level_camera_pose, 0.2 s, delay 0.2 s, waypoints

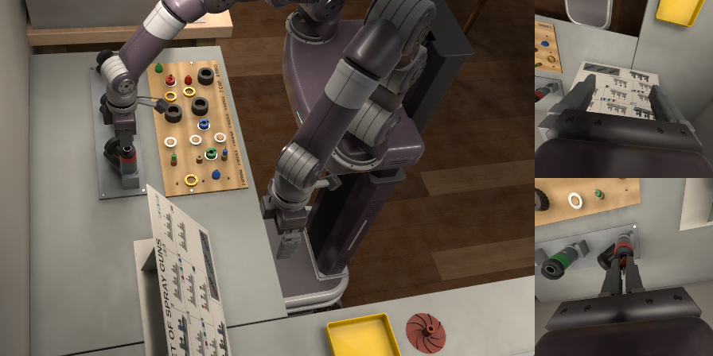R -181 1130 844, 0 100 0, 23 0 -97, 12. L 165 958 526, 0 100 0, 23 0 -97, 94. Base. Camera 1315, 12 82 56, 99 -15 0
R455783461500600500523500403012 L541739382500600500523500403094 B500500500

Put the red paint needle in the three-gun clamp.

R455785461500600500523500403009
